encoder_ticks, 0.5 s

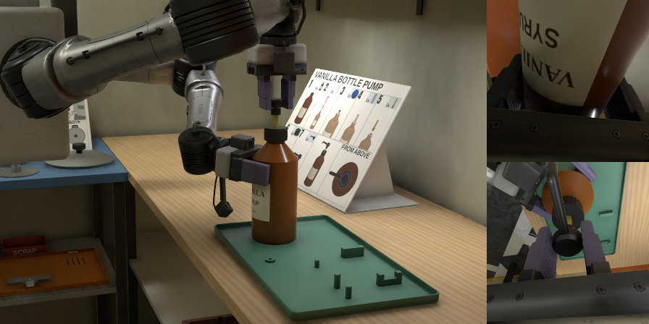R joints 119 57 -104 117 108 -92 150, 442 -268 262, 1 0 -100, 100 -3 1, 31. L joints 87 -7 -113 101 -15 -59 112, 443 -268 137, 63 -78 -8, 78 63 0, 84. Torso joints 210. Base. Camera -35 -1460 443, 32 92 -22, 94 -33 1
3398,2691,866,3378,3278,1000,3757,31,3034,1970,763,3193,1874,1377,3325,84,210,0,0,2048

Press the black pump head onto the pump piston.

3395,2692,867,3379,3278,1006,3757,56,3034,1970,763,3194,1874,1376,3325,94,210,0,0,2048
